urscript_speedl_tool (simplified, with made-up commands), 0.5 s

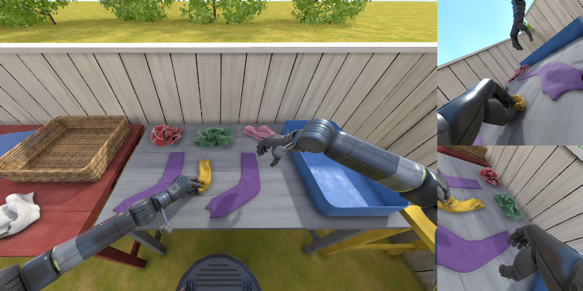R 192 453 375, 0 100 0, -50 0 87, 50, tips 15 14 125, 21 80 125, 4 79 125, -13 80 122, -27 82 109. L -97 584 319, 45 77 45, -55 64 -54, 0, tips 15 -39 124, 21 -55 127, 3 -54 125, -12 -47 122, -28 -49 109. Base. Head 0 43. Camera 1386, 0 71 70, 100 0 0

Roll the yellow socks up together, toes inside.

right: speedl(in_tool([0.000, 0.000, 0.000, 0.00, 0.00, 0.00]), a=5)
right: rq_move(121)
right: set_thumb([0.000, 0.000, 0.000])
right: set_index([0.000, 0.000, 0.000])
right: set_middle([0.000, 0.000, 0.000])
right: set_ring([0.000, 0.000, 0.000])
right: set_little([0.000, 0.000, 0.000])
left: speedl(in_tool([-0.001, -0.023, -0.009, -0.45, -0.04, -0.13]), a=5)
left: rq_move(255)
left: set_thumb([0.000, 0.000, 0.000])
left: set_index([0.000, 0.000, 0.000])
left: set_middle([0.000, 0.000, 0.000])
left: set_ring([0.000, 0.000, 0.000])
left: set_little([0.000, 0.000, 0.000])
set_base([0.000, 0.000, 0.000])
set_head([0.00, 0.00])
